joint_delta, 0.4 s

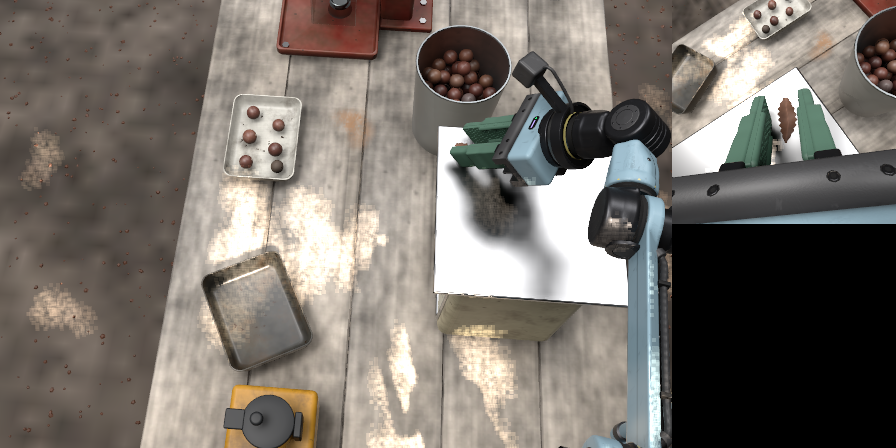R joints 55 5 103 43 80 101, 351 -249 248, 66 24 -71, 34 -94 0, 26. Camera 117 159 1010, 31 -26 -91, -65 -76 0

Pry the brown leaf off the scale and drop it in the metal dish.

R500500500500500500497
